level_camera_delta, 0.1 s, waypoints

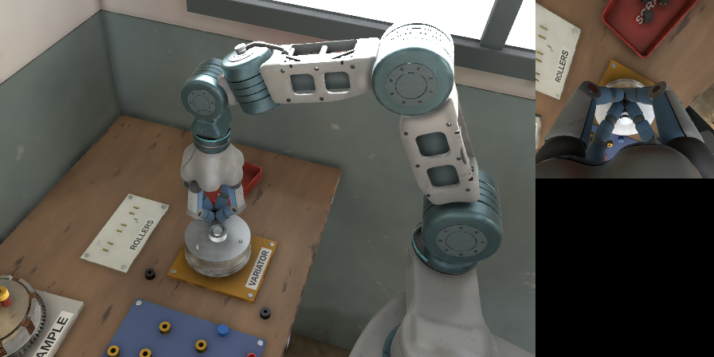R -63 673 618, 0 100 0, 83 0 -55, 12, tips 0 -16 156, 16 0 156, 0 16 156, -15 0 156. Camera 764, 4 69 72, 100 -5 0

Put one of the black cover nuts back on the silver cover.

R500503500500534500488t500511494i481500489m500481489r519500489
